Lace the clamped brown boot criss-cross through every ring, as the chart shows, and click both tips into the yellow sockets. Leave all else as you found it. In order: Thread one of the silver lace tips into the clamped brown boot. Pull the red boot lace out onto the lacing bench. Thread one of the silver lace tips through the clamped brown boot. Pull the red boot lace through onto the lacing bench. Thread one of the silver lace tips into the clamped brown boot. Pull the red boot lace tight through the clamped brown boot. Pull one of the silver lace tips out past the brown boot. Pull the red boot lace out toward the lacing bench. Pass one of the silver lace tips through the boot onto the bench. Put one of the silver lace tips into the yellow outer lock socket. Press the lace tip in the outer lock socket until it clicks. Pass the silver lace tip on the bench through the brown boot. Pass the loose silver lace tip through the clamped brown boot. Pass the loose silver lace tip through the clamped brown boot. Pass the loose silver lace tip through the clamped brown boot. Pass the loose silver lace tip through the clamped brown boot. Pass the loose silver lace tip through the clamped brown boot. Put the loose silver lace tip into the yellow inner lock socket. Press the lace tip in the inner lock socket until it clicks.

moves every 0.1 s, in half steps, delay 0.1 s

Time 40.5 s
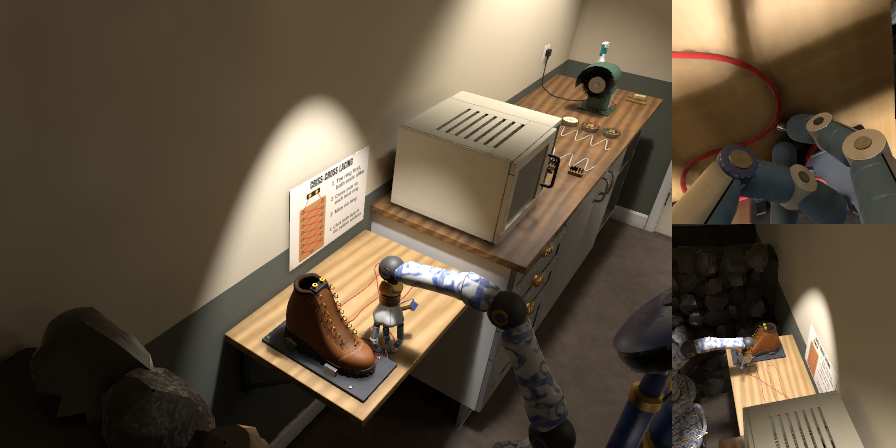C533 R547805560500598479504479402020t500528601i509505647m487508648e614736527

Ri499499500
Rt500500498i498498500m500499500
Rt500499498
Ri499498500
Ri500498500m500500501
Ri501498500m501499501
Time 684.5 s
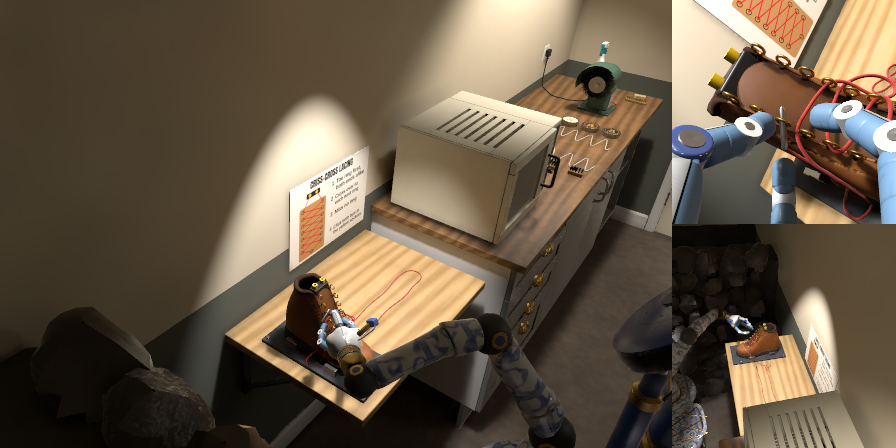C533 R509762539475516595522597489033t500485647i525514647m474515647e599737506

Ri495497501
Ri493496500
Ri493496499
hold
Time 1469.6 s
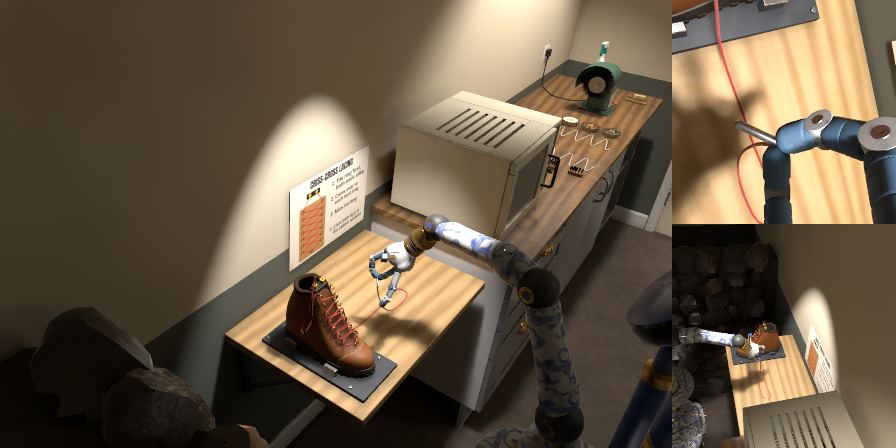C533 R536764588438578511495482598061t500402635i509498631m492499631e626711518

R459508466459540546500
R464508469466528539500
R466508469475518526500
R464508469485510516500
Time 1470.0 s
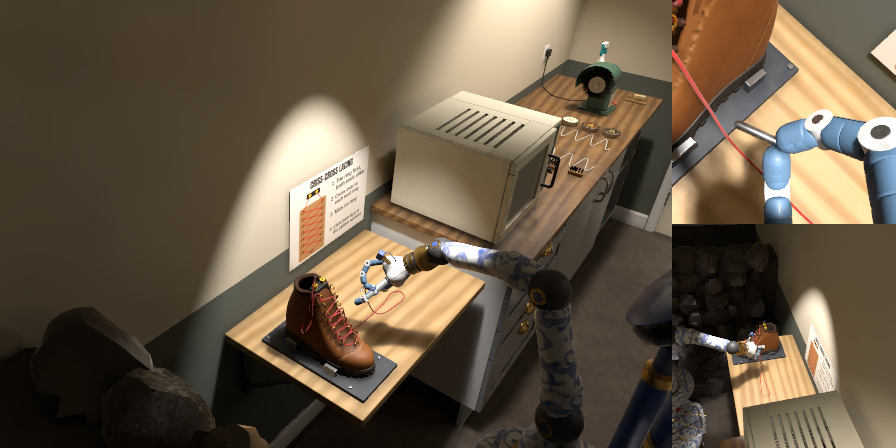C533 R527765581419558512525515596061t500402635i509498631m492499631e630709514

R461506464494504508500
R463504465
R468504470
R476504477
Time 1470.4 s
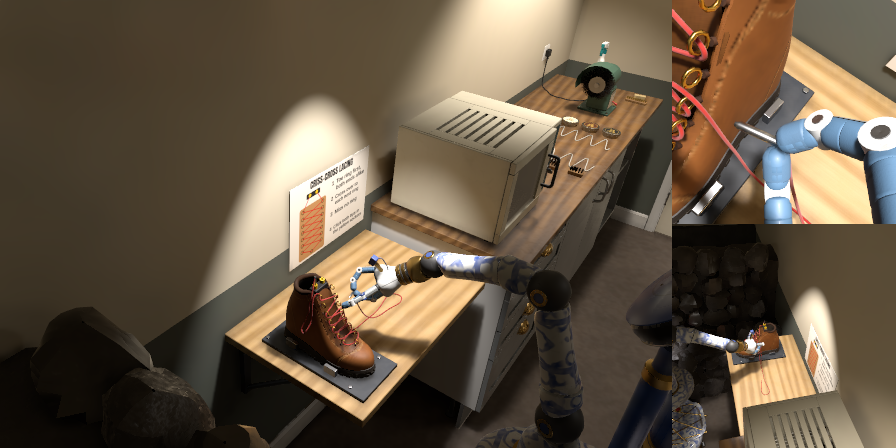C533 R520767574416553512529524593061t500402635i509498631m492499631e628709513

R487502487
hold
hold
hold
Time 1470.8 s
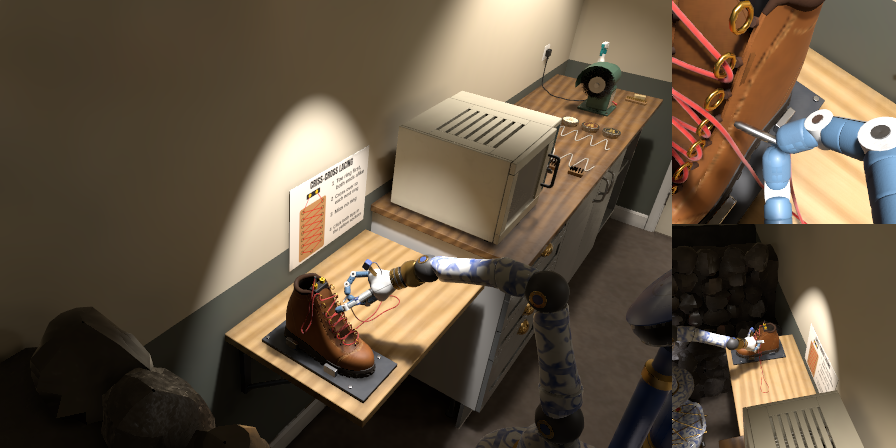C533 R517767571416553512528524593061t500402635i509498631m492499631e627709513

hold
R500500502
hold
R500500502
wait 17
R499498496501504498500
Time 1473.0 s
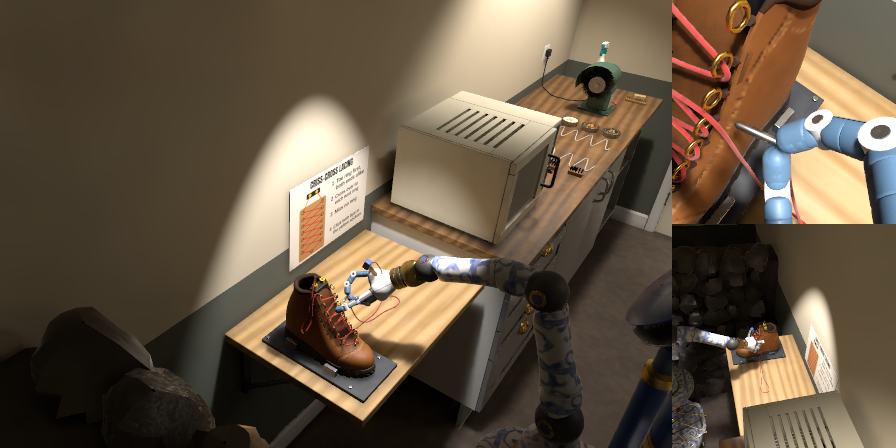C533 R517767571416553512528524593061t500402635i509498631m492499631e627709513

R499496494503508497500
R495494489503512495500
R493492487505516495500
R493492487505516495500
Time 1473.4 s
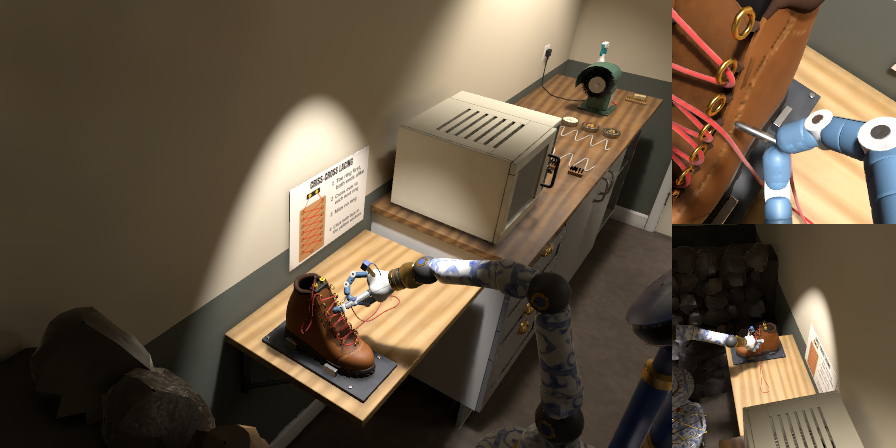C533 R516767570418555519535521591061t500402635i509498631m492499631e628708510

R496494493505512497500
R499496496
R500498498
hold
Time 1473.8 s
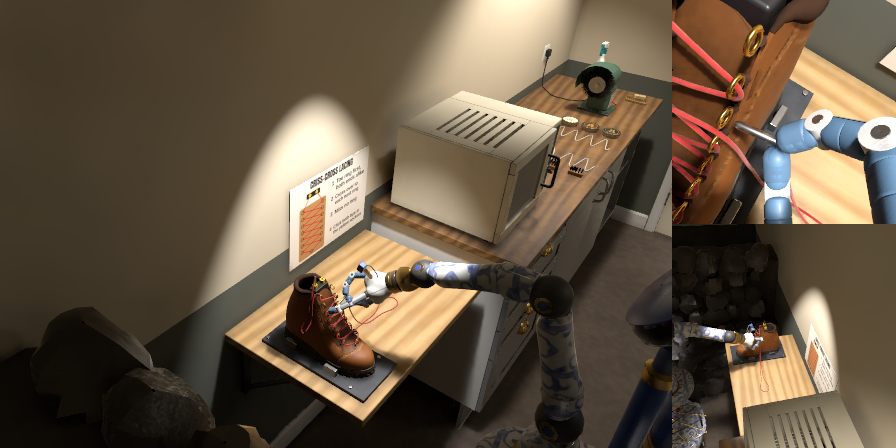C533 R516765569421555526541518589061t500402635i509498631m492499631e628707507

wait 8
R500500498
R497500497
R496500493
R494500491
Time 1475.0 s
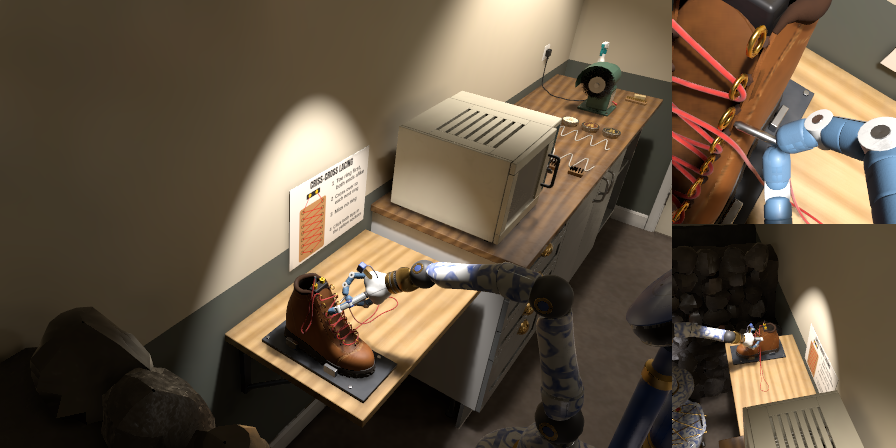C533 R515766568421555526541518589061t500402635i509498631m492499631e627707506

R493498489
R493498489
R496498491
R496498491
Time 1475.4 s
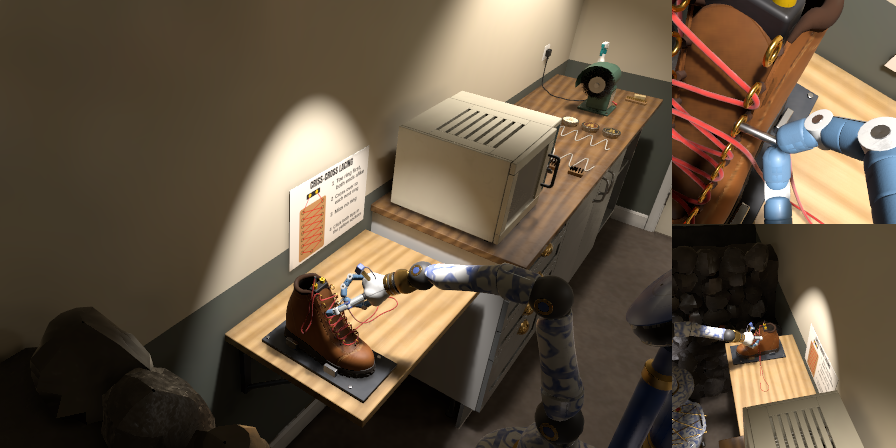C533 R514766566421555526541518589061t500402635i509498631m492499631e627707506

R496498493
hold
hold
R500500500
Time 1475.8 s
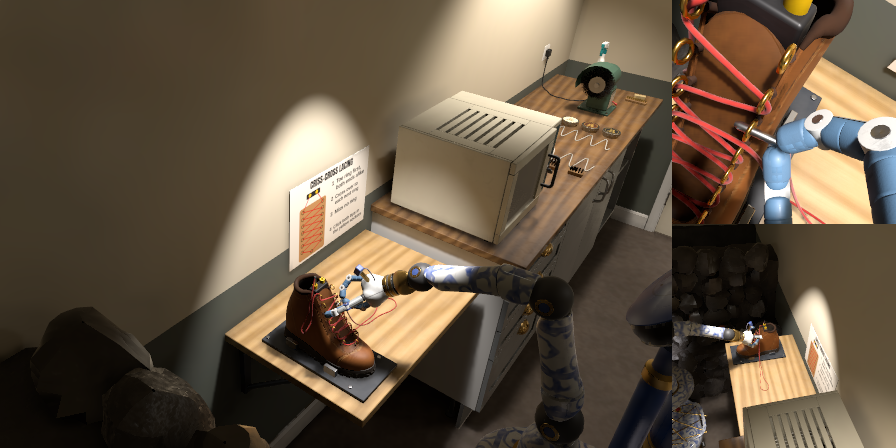C533 R513765565421555526541518589061t500402635i509498631m492499631e627707505

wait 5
R499500496
R496500493500502500500
R494500491
R494502493500502498500
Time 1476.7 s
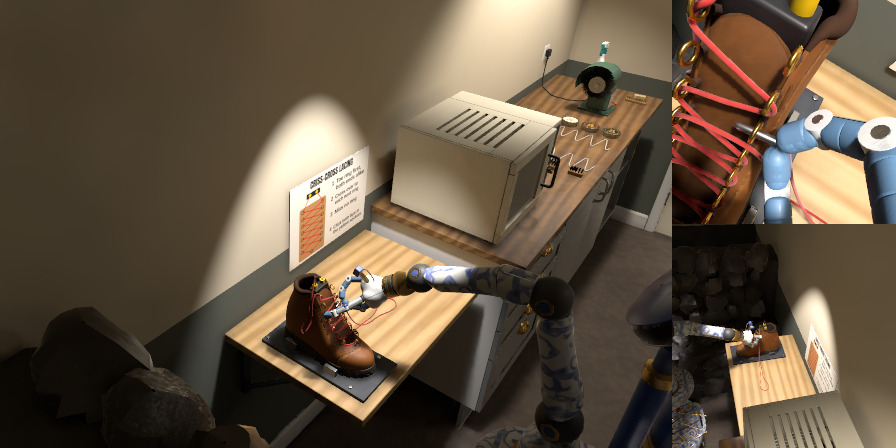C533 R513765564421555526542518589061t500402635i509498631m492499631e627707505

R496502493
R496500491500502500500
R497500495
hold
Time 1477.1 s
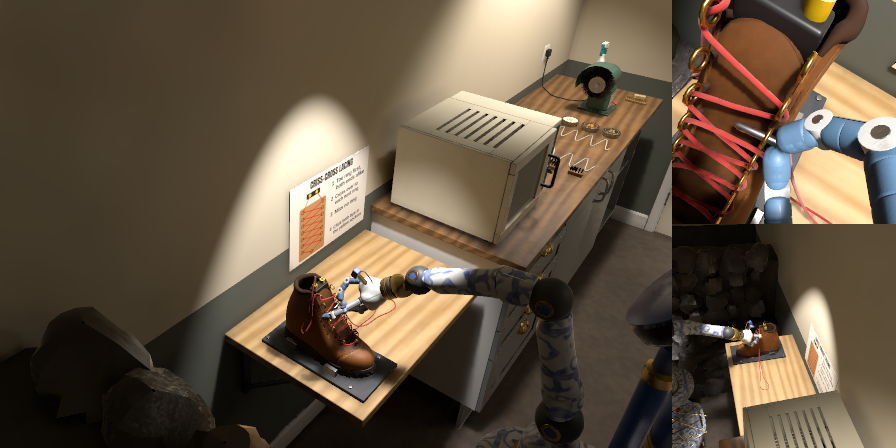C533 R512766562421556527543518588061t500402635i509498631m492499631e626707504

hold
hold
hold
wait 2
R500500498498496500500i495500497m505499497
